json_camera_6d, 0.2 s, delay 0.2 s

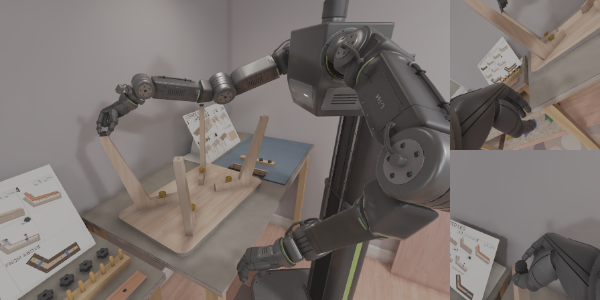R -405 -61 806, -23 96 -13, -90 -16 40, 16, tips 13 20 105, 13 59 105, 6 36 57, -8 35 50, -19 35 45. L 69 324 626, -19 89 42, 95 26 -14, 13, tips 13 -27 104, 17 -52 106, 3 -52 105, -11 -52 102, -23 -54 92. Base. Camera 605, -1 -92 -39
{"right": {"position": [-0.405, -0.061, 0.806], "rotation": [-0.369, -0.209, -0.906, -0.901, -0.160, 0.404], "gripper": 0.016, "thumb": [0.013, 0.020, 0.105], "index": [0.013, 0.059, 0.105], "middle": [0.006, 0.036, 0.057], "ring": [-0.008, 0.035, 0.050], "little": [-0.019, 0.035, 0.045]}, "left": {"position": [0.069, 0.324, 0.626], "rotation": [0.234, -0.372, 0.898, 0.954, 0.265, -0.139], "gripper": 0.013, "thumb": [0.013, -0.027, 0.104], "index": [0.017, -0.052, 0.106], "middle": [0.003, -0.052, 0.105], "ring": [-0.011, -0.052, 0.102], "little": [-0.023, -0.054, 0.092]}, "base": [0.000, 0.000, 0.000]}

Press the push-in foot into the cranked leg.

{"right": {"position": [-0.407, -0.074, 0.803], "rotation": [-0.372, -0.197, -0.907, -0.901, -0.160, 0.404], "gripper": 0.016, "thumb": [0.013, 0.019, 0.105], "index": [0.013, 0.059, 0.105], "middle": [0.006, 0.036, 0.062], "ring": [-0.008, 0.033, 0.054], "little": [-0.017, 0.033, 0.049]}, "left": {"position": [0.069, 0.324, 0.626], "rotation": [0.234, -0.372, 0.898, 0.954, 0.265, -0.139], "gripper": 0.013, "thumb": [0.013, -0.027, 0.104], "index": [0.017, -0.052, 0.106], "middle": [0.003, -0.052, 0.106], "ring": [-0.011, -0.052, 0.102], "little": [-0.023, -0.054, 0.092]}, "base": [0.000, 0.000, 0.000]}
